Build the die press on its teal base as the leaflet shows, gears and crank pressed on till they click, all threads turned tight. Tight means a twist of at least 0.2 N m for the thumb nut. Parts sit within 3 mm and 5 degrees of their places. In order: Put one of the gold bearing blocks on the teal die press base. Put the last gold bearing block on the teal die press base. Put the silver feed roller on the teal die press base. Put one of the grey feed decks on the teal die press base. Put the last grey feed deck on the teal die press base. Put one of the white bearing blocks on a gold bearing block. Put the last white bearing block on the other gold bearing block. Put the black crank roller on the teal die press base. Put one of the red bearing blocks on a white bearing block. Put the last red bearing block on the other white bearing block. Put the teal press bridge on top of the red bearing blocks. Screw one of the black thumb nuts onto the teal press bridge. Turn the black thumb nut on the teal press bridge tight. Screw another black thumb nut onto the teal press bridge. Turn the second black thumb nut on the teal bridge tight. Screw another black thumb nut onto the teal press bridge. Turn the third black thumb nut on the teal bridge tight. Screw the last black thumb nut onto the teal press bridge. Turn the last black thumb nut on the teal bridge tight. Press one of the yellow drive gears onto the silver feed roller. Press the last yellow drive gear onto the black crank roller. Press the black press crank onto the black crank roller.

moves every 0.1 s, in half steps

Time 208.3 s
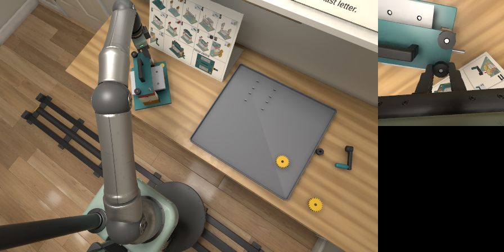C571 R427708397500600500471500596026e434631309

R498500500500614500500
R498500502500614500500
R498500502500612500500
R498500502500612498500
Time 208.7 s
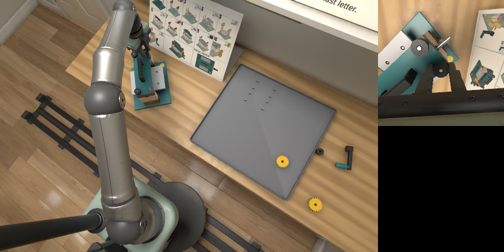C571 R427708397500600500554500584026e429630308

R499500504500614498500
R499500504502614500500e469502501
R499500504502612500500
R501500504502612500500
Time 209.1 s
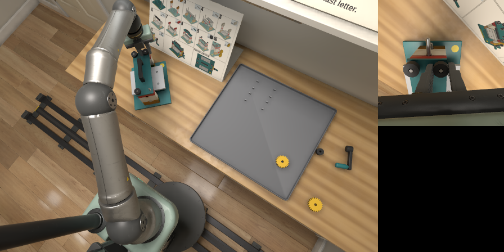C571 R426708396500600499599500512026e423631309

R501500506502612500500
R501500506502612498500
R501500506502614498500
R503500505502614498500
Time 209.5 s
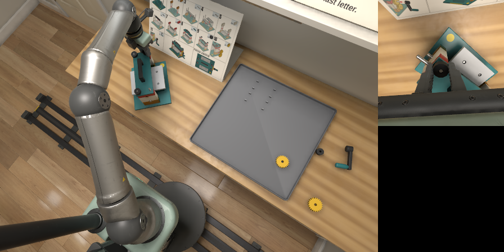C571 R426708397500600500573500432026e418632309

R503500505502612498500
R503500503500612498500
R503500503500614498500
R505500503500614498500
